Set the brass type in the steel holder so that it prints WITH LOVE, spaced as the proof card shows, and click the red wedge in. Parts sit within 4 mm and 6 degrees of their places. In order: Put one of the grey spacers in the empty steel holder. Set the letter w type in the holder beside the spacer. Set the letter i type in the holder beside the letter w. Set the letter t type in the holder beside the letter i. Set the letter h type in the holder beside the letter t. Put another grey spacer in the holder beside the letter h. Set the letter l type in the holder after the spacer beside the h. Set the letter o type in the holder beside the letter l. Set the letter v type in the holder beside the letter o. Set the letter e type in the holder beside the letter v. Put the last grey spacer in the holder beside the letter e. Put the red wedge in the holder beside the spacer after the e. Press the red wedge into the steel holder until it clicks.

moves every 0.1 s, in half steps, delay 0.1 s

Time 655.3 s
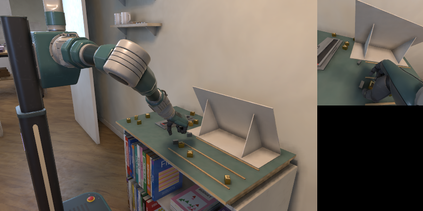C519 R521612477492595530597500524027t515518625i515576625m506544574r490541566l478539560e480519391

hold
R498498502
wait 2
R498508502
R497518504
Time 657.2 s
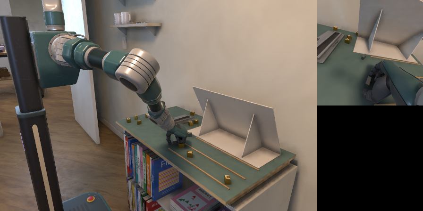C519 R521625480491595531597501526027t515518624i515576625m506544574r490541566l478539560e487525398

R494488501498506498500i499500500
R495486503
hold
hold
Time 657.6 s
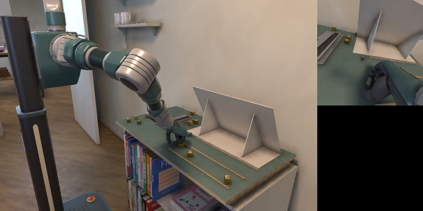C519 R520624481492595530597500523027t515518624i515576625m506544574r490541566l478539560e486525398

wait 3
R498498500
hold
hold
R498498500t500503500i500497500
Rt500505500i500495500
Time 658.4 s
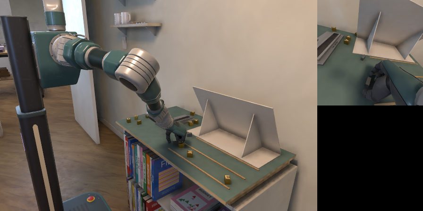C519 R520624480493595531597500523027t515518624i515576625m506544574r490541566l478539560e486525397

Ri500495500
Rt500504500i500494500
Rt500504500i500494500
Rt500504500i500494500
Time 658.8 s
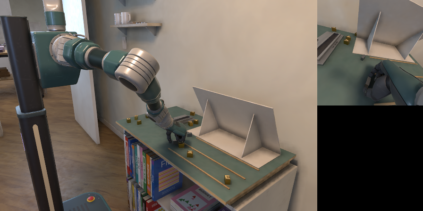C519 R520624480493595531597500523018t515523624i515570626m506544574r490541566l478539560e486525397

Rt500504500i501494500
Rt500504500i501494500
Rt500505500i500499500
Rt500504499i500495499r500500499
